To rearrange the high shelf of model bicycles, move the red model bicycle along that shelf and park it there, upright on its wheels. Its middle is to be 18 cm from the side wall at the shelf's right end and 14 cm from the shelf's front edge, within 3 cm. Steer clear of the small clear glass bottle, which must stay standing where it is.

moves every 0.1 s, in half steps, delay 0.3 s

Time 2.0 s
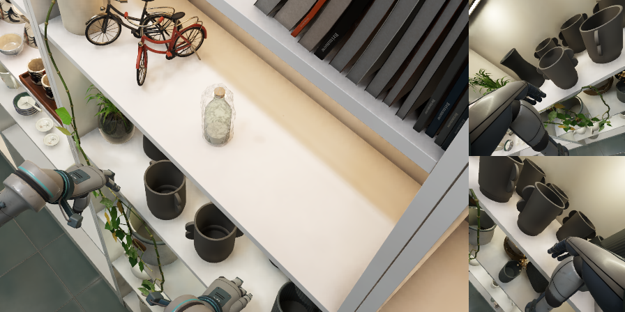C555 R506765340499600501559500581093t515490622i521603619m504605623r487605619l472601598e516764250 L439751391500600501441500419093t515510622i521397619m504395623r487394619l472398598e369769366

hold
L500498500
R500502500e504496498 L500494500e500494500
Re506492497 L500488500e500488500
Re511490495 L500482500e500482500
Re513486495 L500478500e500478500
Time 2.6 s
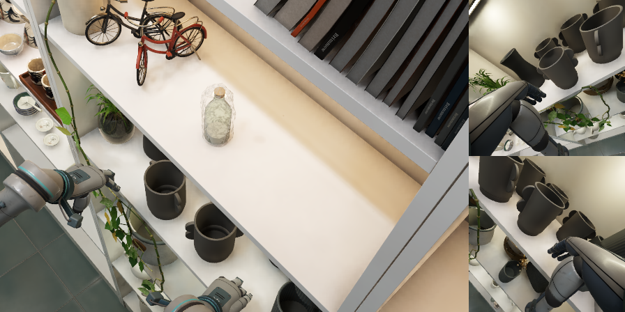C555 R506765341499600501559500581093t515490622i521603619m504605623r487605619l472601598e516764250 L439751391500600500441500419093t515510622i521397619m504395623r487394619l472398598e369769366

Re513482493 L500474500e498472500
Re515480491 L500468500e498468500
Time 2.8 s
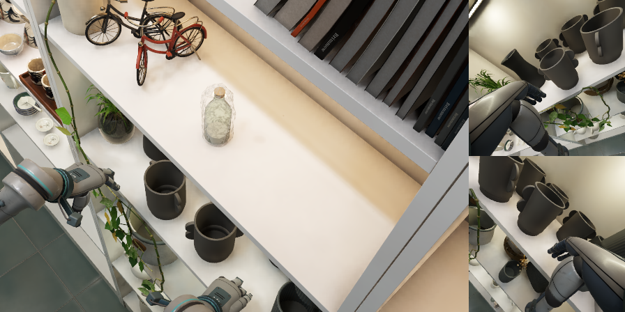C555 R506765341499600500559500581093t515490622i521603619m504605623r487605619l472601598e516763250 L439750391500600500441500419093t515510622i521397619m504395623r487394619l472398598e369768366

Re517480492 L500464498e500464502
Re519478492 L500462498e500462502
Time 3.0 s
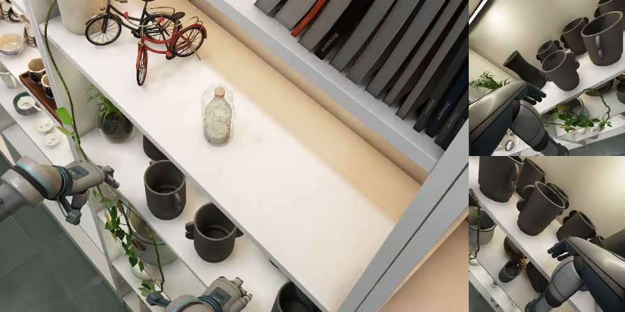C555 R506765341499600500559500581093t515490622i521603619m504605623r487605619l472601598e518762250 L439747391500600500441500419093t515510622i521397619m504395623r487394619l472398598e369765366

Re517476492 L500460500e500460500
Re517476492 L500458502e500458500
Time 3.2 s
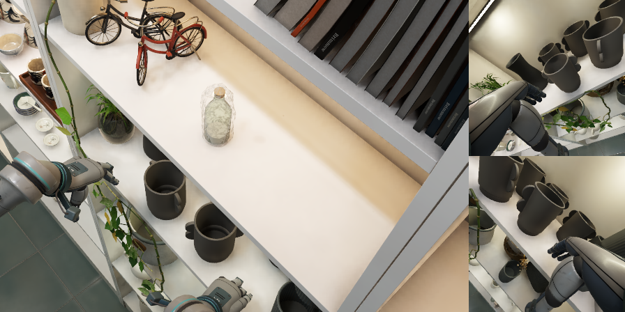C555 R506765341499600500559500581093t515490622i521603619m504605623r487605619l472601598e519759249 L439744391500600500441500419093t515510622i521397619m504395623r487394619l472398598e369762366

Re517476494 L500460500e500460500
Re515476493 L500460500e500460500
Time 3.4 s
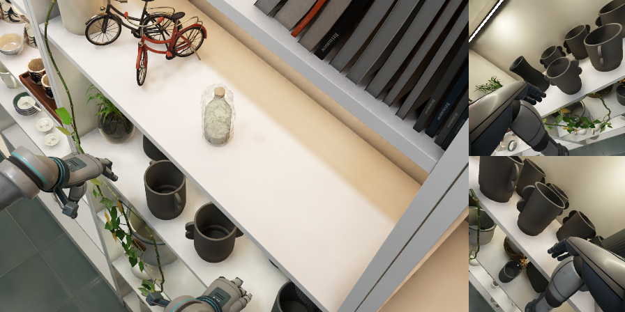C555 R506765341499600501559500581093t515490622i521603619m504605623r487605619l472601598e522755247 L439738391500600500441500419093t515510622i521397619m504395623r487394619l472398598e369755366

Re515476493 L500460500e500460500
R502500500e515476493 L500462500e498462500
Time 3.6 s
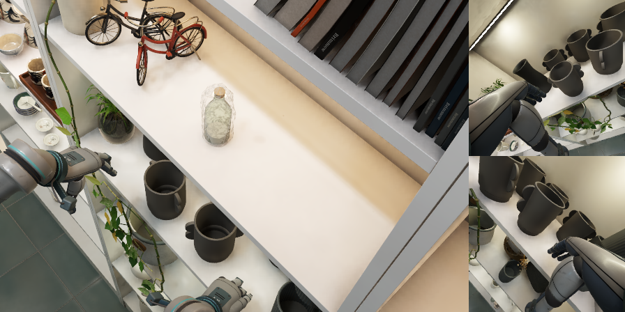C555 R506765341499600501559500581093t515490622i521603619m504605623r487605619l472601598e524753247 L439734391500600500441500419093t515510622i521397619m504395623r487394619l472398598e369751366

Re513478495 L500466500e498466502
Re511482495 L500472500e500472500
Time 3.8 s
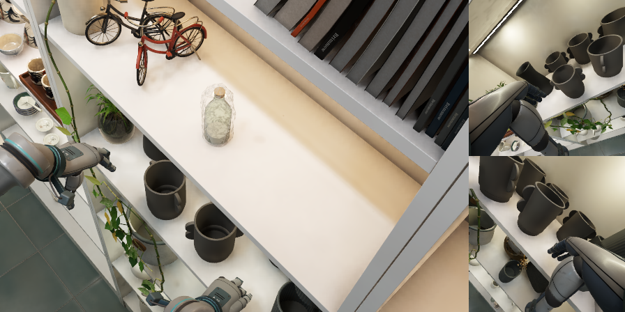C555 R506765341499600500559500581093t515490622i521603619m504605623r487605619l472601598e524751246 L439730391500600500441500419093t515510622i521397619m504395623r487394619l472398598e369749366

Re506486497 L500476500e500476500
R500498500e506488497 L500480500e500480500
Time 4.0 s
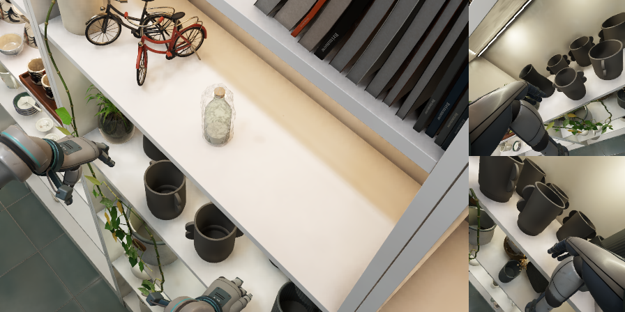C555 R506765341499600501559500581093t515490622i521603619m504605623r487605619l472601598e526749246 L439726391500600500441500419093t515510622i521397619m504395623r487394619l472398598e369744366

Re504490498 L500486500e500486500
L500492500e500492500
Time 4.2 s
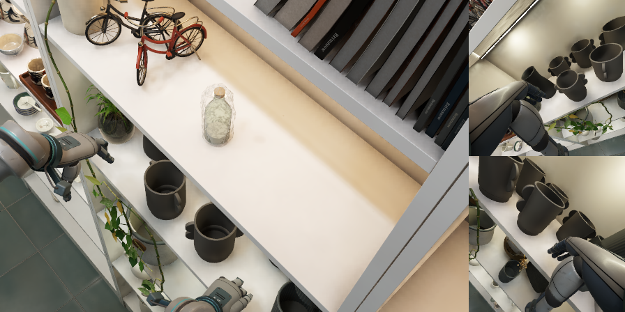C555 R506765341499600500559500581093t515490622i521603619m504605623r487605619l472601598e527746245 L439722391500600500441500419093t515510622i521397619m504395623r487394619l472398598e369739366

R500498500 L500496500
hold
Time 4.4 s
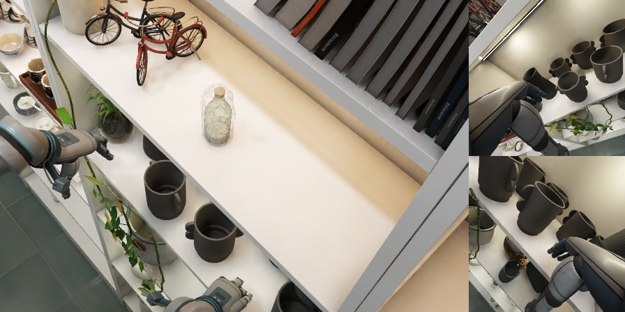C555 R506765341499600500559500581093t515490622i521603619m504605623r487605619l472601598e528745245 L439720391500600501441500419093t515510622i521397619m504395623r487394619l472398598e369739366

hold
L502482498505490486500t500497500i500503501m500503500r500503500l500502501
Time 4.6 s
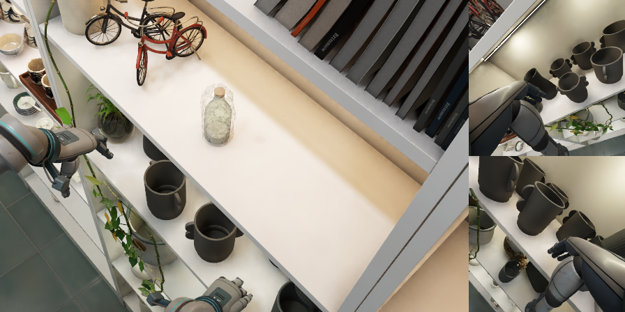C555 R506765341499600501559500581093t515490622i521603619m504605623r487605619l472601598e528745245 L439719391500600501441500419093t515510622i521397619m504395623r487394619l472398598e369738366

L504462496511480471500t500488500i500511503m500512500r500512500l500508504
L505448494514472459500m500512500r500512500
L505442492517468453500t500489500i500510502m500512500r500511500
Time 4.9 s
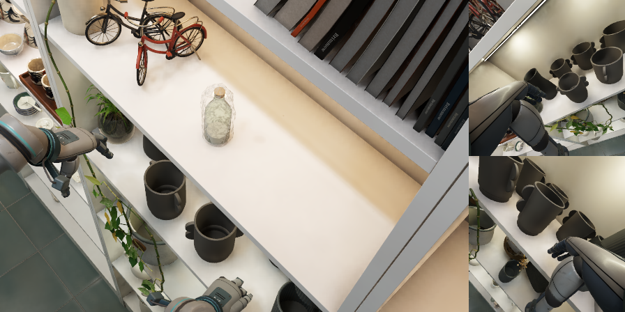C555 R506765341499600500559500581093t515490622i521603619m504605623r487605619l472601598e528745245 L439719391501600501442501419093t515510622i521397619m504395623r487395619l472399598e369738366

L507440491519466452500t500488500i500508502m500512500r500511500l500506502e484502494
L509442491519466452500t500493500i500507501m500499500l501509503e494504501
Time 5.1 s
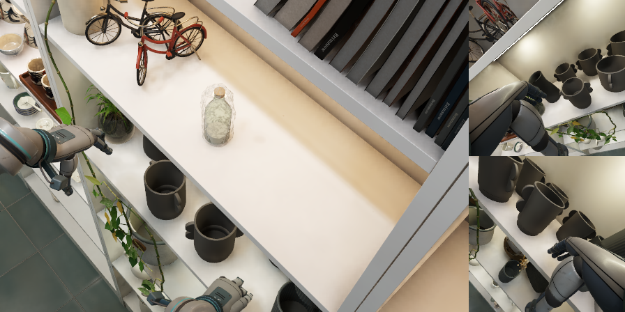C555 R506765341499600500559500581093t515490622i521603619m504605623r487605619l472601598e528745245 L440715391510599505448509415091t515506622i521400620m504399623r488399620l472401600e368738365

L511444493519468454500t500489500i500512501m500501500r500507500l501509503e500502502
L511444493519468452500t500501500i500505500m500505500r500503500l500496499e502496498
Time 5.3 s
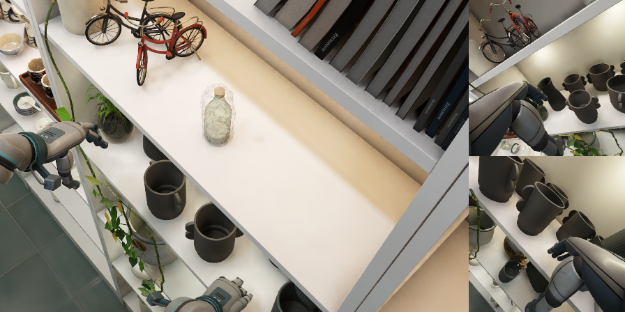C555 R506765341499600500559500581093t515490622i521603619m504605623r487605619l472601598e528745245 L441709390526596512461522411076t515498622i521407622m504407623r488407620l472406602e366738364

L511442491519466452500t500501500m500505500l500498500e512494499
L511442491517466451500t500501500m500505500l499500500e517488496
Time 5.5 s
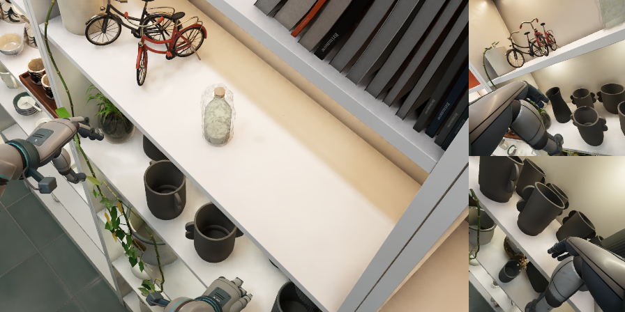C555 R506765340499600500559500581093t515490622i521603619m504605623r487605619l472601598e528744245 L442702390541588524478534409064t515491622i521412623m504413623r488414620l472410604e365738364

L515440493517466451500t500497500l500503501e521482488
L517436492519466452500t501484498i500509500m500506499l500505501e535480487
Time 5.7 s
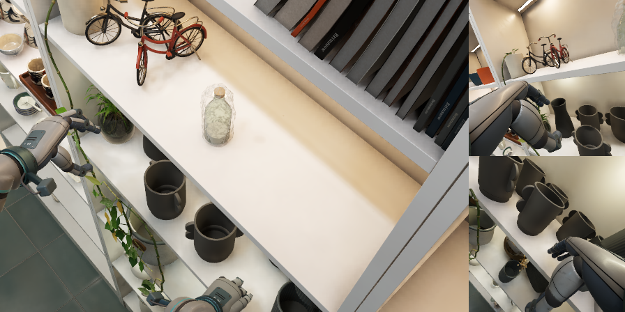C555 R506765341499600500559500581093t515490622i521603619m504605623r487605619l472601598e528744245 L444694389555574538502545410057t515489622i521419623m504414623r488416620l472411604e366737364

L519434492519466452500t500499500i500501500m500501500l500501500e544476484
L521430494519466452500t500502500i500498500l500502501e549468475
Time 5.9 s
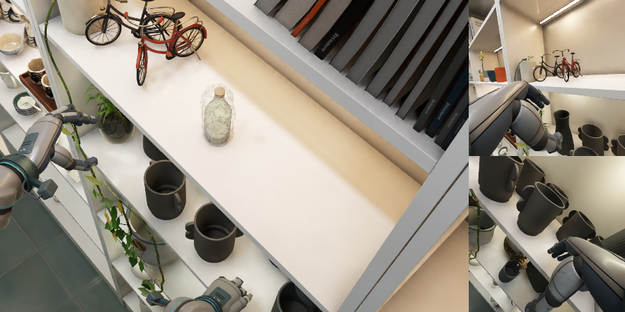C555 R506765341499600500559500581093t515490622i521603619m504605623r487605619l472601598e528744245 L445687389562561550522548415058t515490622i521417623m504416623r488416620l472412605e368735363

L522430496519466452500i500495500e554466465
L526434501519466452500e564468462
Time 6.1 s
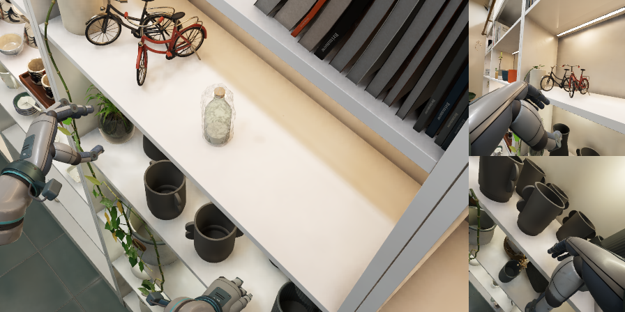C555 R506765341499600500559500581093t515490622i521603619m504605623r487605619l472601598e528745245 L447681388564549559537548420052t515485622i521419623m504418623r488416620l472413605e371734362

L540446518519468454500e580476466
L557462538516470459500e593486471
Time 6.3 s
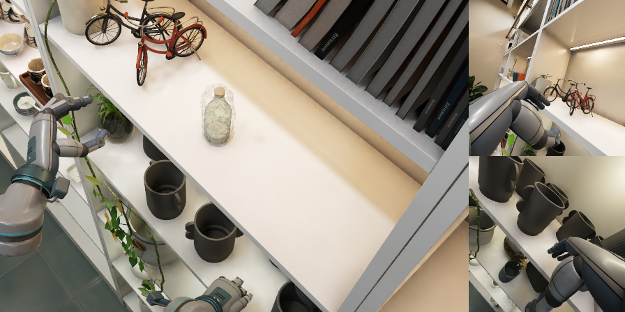C555 R506765341499600500559500581093t515490622i521603619m504605623r487605619l472601598e528744245 L449672388563533570555544429051t515485622i521420623m504418623r488416620l472414605e376730359

L558484546511478471500e587500491
L548500543508488483500e571516515
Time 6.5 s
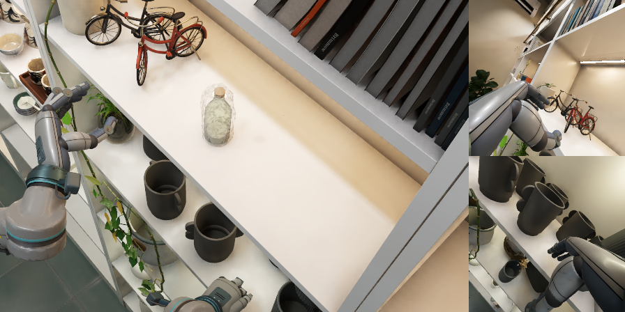C555 R506765340499600500559500581093t515490622i521603619m504605623r487605619l472601598e528744245 L451664388558517580571537440054t515487622i521418623m504418623r488416620l472415606e383727355

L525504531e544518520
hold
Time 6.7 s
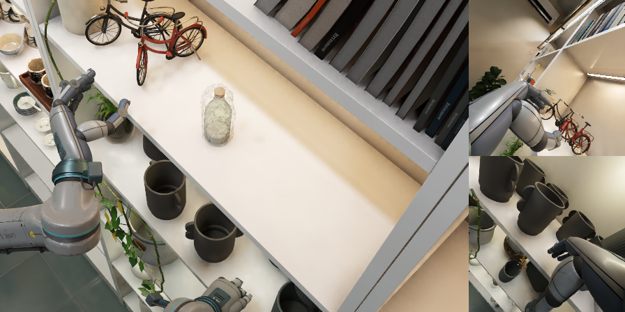C555 R506765340499600500559500581093t515490622i521603619m504605623r487605619l472601598e528745245 L457659392550503586583528451055t515487622i521417623m504418623r488416620l472415606e393725352

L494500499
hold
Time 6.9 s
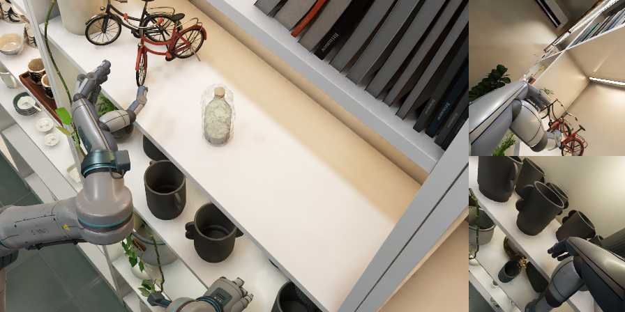C555 R507765340499600500559500581093t515490622i521603619m504605623r487605619l472601598e528744245 L463658397546497589587523456055t515487622i521417623m504418623r488416620l472415606e401727353

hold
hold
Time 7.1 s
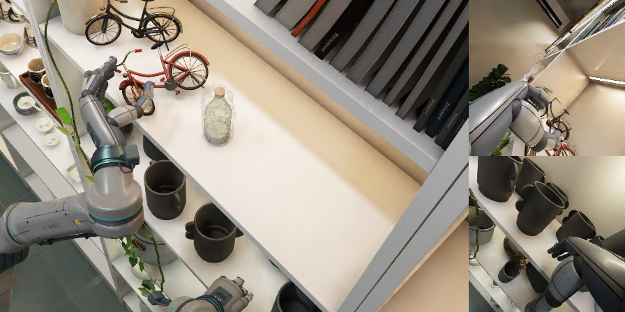C555 R507765341499600500559500581093t515490622i521603619m504605623r487605619l472601598e528744245 L464659399545497589587523456055t515487622i521417623m504418623r488416620l472415606e403728354

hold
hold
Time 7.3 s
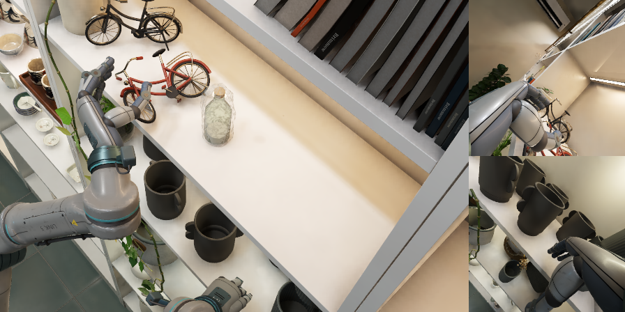C555 R506765340499600501559500581093t515490622i521603619m504605623r487605619l472601598e528744245 L463659398546496589587523456055t515487622i521417623m504418623r488416620l472415606e403728354

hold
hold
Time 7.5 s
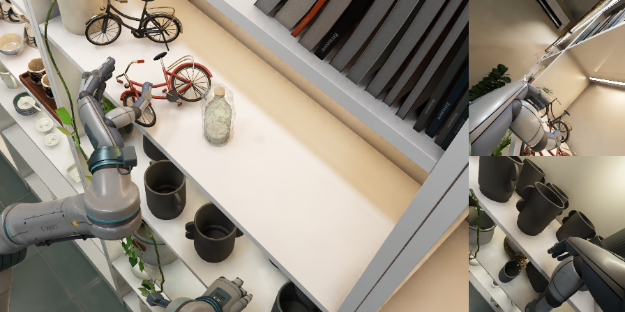C555 R506765340499600500559500581093t515490622i521603619m504605623r487605619l472601598e528745245 L463659398546496589587523456055t515487622i521417623m504418623r488416620l472415606e403728354

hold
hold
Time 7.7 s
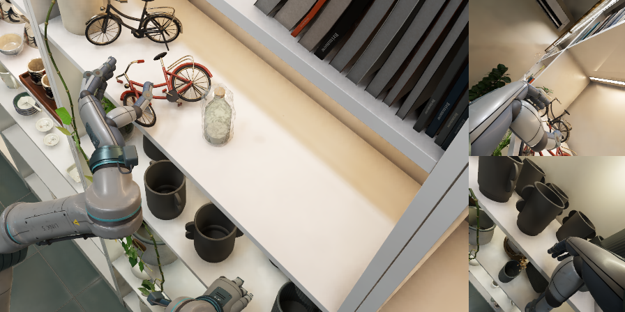C555 R506765341499600500559500581093t515490622i521603619m504605623r487605619l472601598e528745245 L463659398546496589587523456055t515487622i521417623m504418623r488416620l472415606e403728354

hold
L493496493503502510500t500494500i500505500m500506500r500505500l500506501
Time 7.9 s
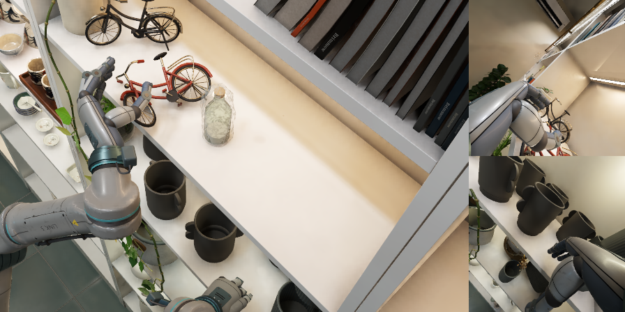C555 R506765340499600500559500581093t515490622i521603619m504605623r487605619l472601598e528745245 L463659398546496589587523456055t515487622i521417623m504418623r488416620l472415606e403728354

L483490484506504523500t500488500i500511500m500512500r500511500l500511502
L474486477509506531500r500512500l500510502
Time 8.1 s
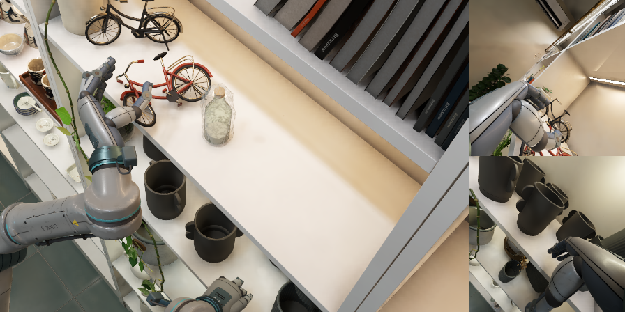C555 R506765341499600500559500581093t515490622i521603619m504605623r487605619l472601598e528745245 L463659398546496589587523456055t515487622i521417623m504418623r488416620l472415606e403728354

L468484475512508537500i500505500m500506500r500506500l500507501
L472484479514510542500t500502499i500504499m500501499r500504500
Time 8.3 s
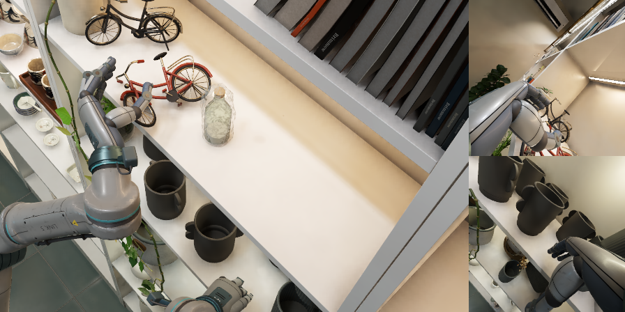C555 R506765341499600500559500581093t515490622i521603619m504605623r487605619l472601598e528745245 L462658397547498588585528456049t515485622i521420623m504421623r488419620l472419606e399727355

L479486484514510544500t501487495i499512498m500505498e450508515
L489492491514508544500t500498499i500503500m500502500
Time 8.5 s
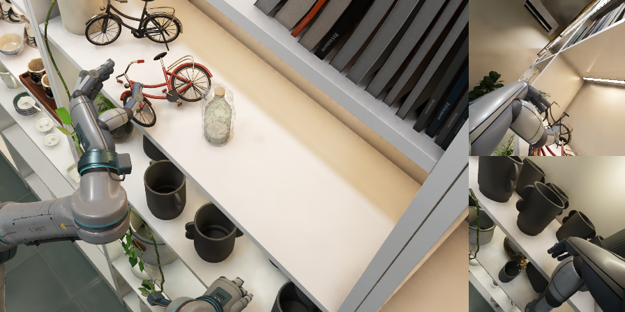C555 R506765341499600500559500581093t515490622i521603619m504605623r487605619l472601598e528745245 L460657395548500588581537455036t515478622i521426623m504428623r488426620l472425607e396727355

L496496498514508544500t501484496i500508499m500505499
L498498500514510544500t499505502i500495501m500498501
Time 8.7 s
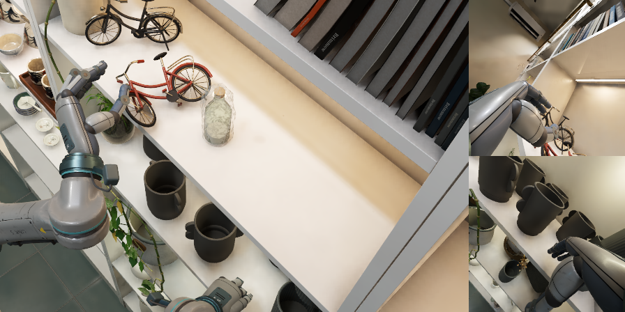C555 R506765340499600501559500581093t515490622i521603619m504605623r487605619l472601598e528745245 L457656393551503586573552455033t515476622i521428623m504429623r488428620l472427608e390727356

L498498502512510543500
L496498502514510544500t499509503
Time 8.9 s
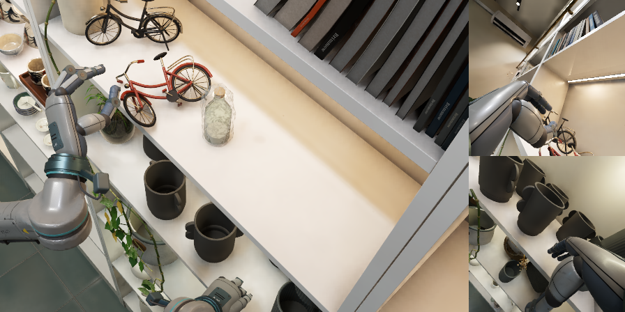C555 R506765341499600501559500581093t515490622i521603619m504605623r487605619l472601598e528744245 L456655391553507584562565456021t516470620i521435622m504432622r488430620l472428608e385728358

L498498500514510542500e479512512
L500498502514508544500
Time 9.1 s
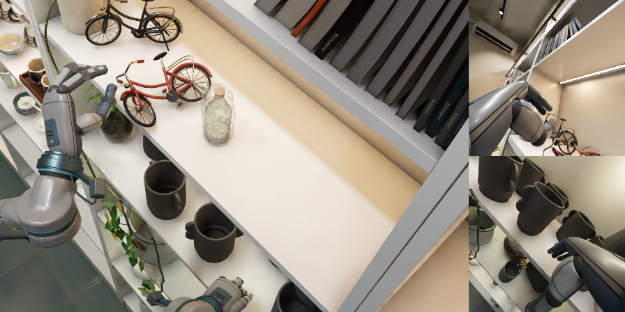C555 R506765341499600500559500581093t515490622i521603619m504605623r487605619l472601598e528745245 L456655391554511583548577458017t516466619i521436622m504433622r488430620l472428608e381729359

L502498502514508544500
L500498500514510542500
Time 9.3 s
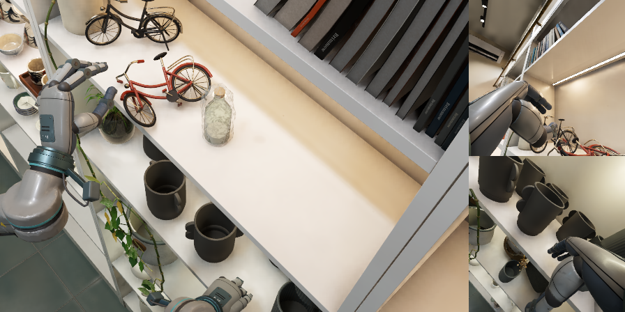C555 R506765341499600500559500581093t515490622i521603619m504605623r487605619l472601598e528745245 L455655391555517582529587461029t515474622i521431623m504430623r488430620l472428608e377731360

L498498500514510544500
L498498502514508544500e500504504
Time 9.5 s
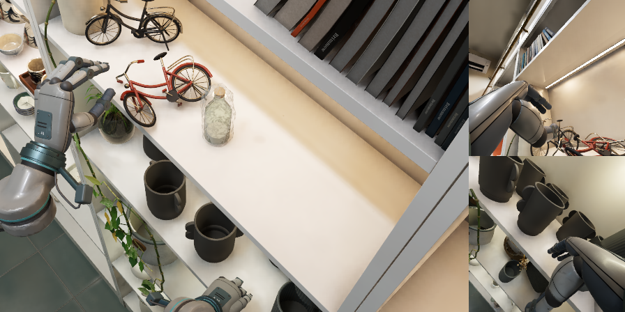C555 R506765341499600500559500581093t515490622i521603619m504605623r487605619l472601598e528745245 L455655392554523581513593465030t515475622i521430623m504430623r488430620l472428608e375732361

L500502502514508544500
L505512507514510544500
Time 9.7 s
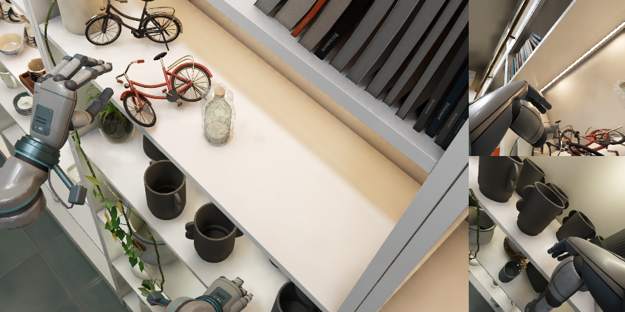C555 R506765341499600500559500581093t515490622i521603619m504605623r487605619l472601598e528745245 L455655392553527580496595470030t515475622i521430623m504430623r488430620l472428608e374732361

L509520509512510543500
L511532513512508541500
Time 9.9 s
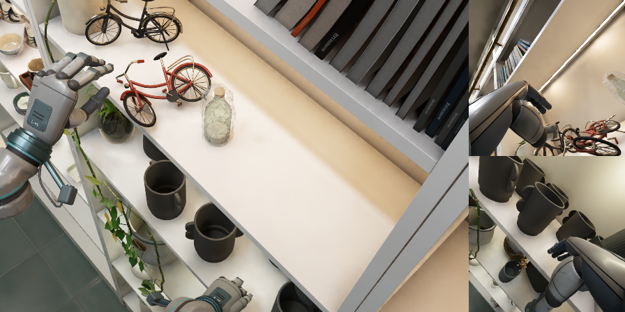C555 R506765340499600500559500581093t515490622i521603619m504605623r487605619l472601598e528745245 L455655392551531580480595476030t515475622i521430623m504430623r488430620l472428608e374732361

L515542514512508537500e502512518
L513538511509506529500e502514518
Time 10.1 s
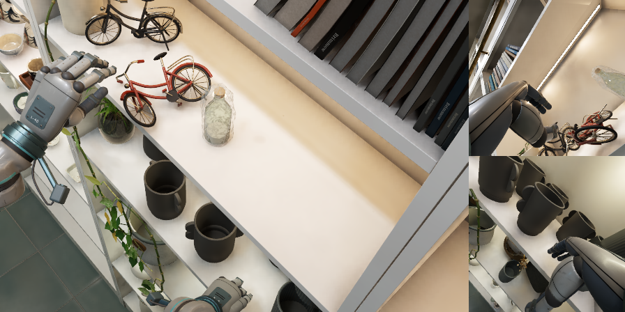C555 R506765341499600500559500581093t515490622i521603619m504605623r487605619l472601598e528745245 L455656392549534580467592480030t515475622i521430623m504430623r488430620l472428608e374733362

L511530509506504521500
L506516505503502510500
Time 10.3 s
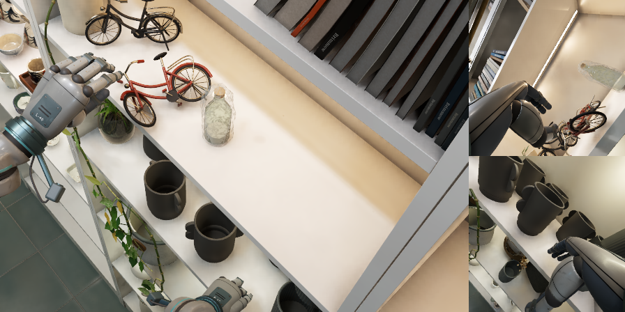C555 R506765340499600500559500581093t515490622i521603619m504605623r487605619l472601598e528745245 L457659393546538580452587486030t515475622i521430623m504430623r488430620l472428608e375733362

hold
hold
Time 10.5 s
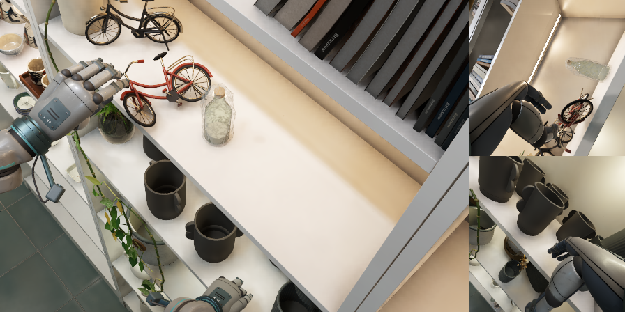C555 R506765341499600500559500581093t515490622i521603619m504605623r487605619l472601598e528745245 L458664395544540581442581491030t515475622i521430623m504430623r488430620l472428608e375735365

L507506509t500499500m500501500
L516514518500498502500
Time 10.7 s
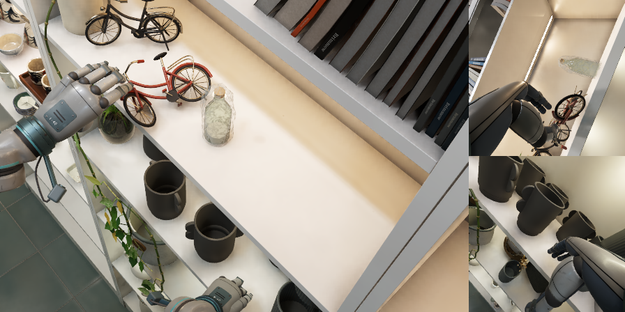C555 R506765341499600500559500581093t515490622i521603619m504605623r487605619l472601598e528745245 L459666395542541581439579492030t515475622i521430623m504430623r488430620l472428608e375735365

L518518524
L518516524500498500500
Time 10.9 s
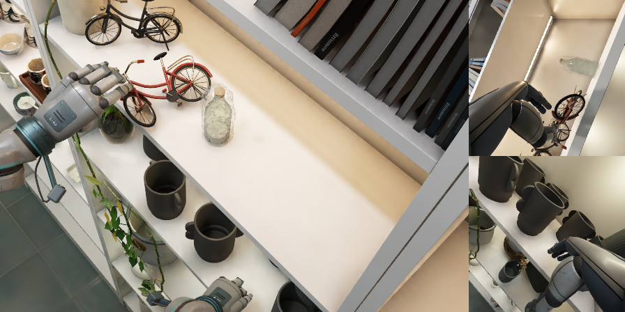C555 R506765340499600500559500581093t515490622i521603619m504605623r487605619l472601598e528745245 L459666395542541581439579492030t515475622i521430623m504430623r488430620l472428608e375735365

L516514524
L514514523t500494500i500505500m500505500r500507500l500505500
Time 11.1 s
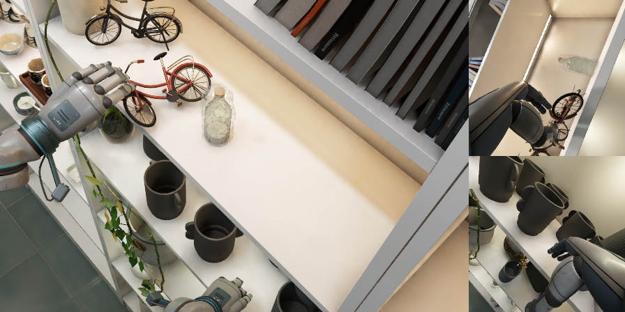C555 R506765341499600500559500581093t515490622i521603619m504605623r487605619l472601598e528745245 L461668398541541581438578492029t515475622i521430623m504431623r488430620l472428608e375736366

L510512521
L507508515i500506500m500505500r500507499
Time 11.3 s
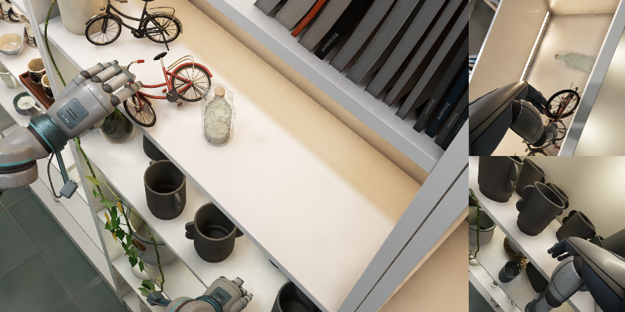C555 R506765341499600500559500581093t515490622i521603619m504605623r487605619l472601598e528745245 L462669400541542581438578491029t515474622i521430623m504431623r488430620l472428608e375736367

L505504509t500495500i500506499m500505500r500507499l500505500
Lt500495500i500501500m500505500r500506500l500505500
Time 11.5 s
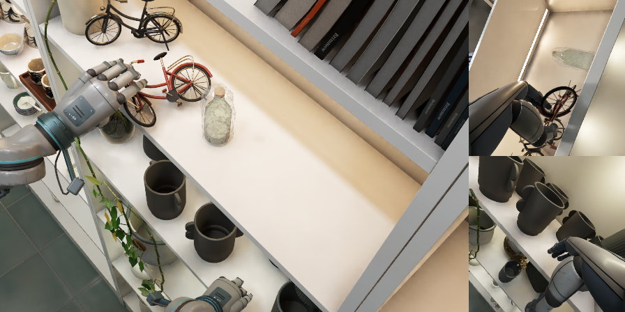C555 R506765340499600500559500581093t515490622i521603619m504605623r487605619l472601598e528745245 L464671403541541581438578491024t515472622i521433623m504433623r488433620l472430608e376737368

Lm500505500l500505500
Lt500496500m500505500r500505500l500506500
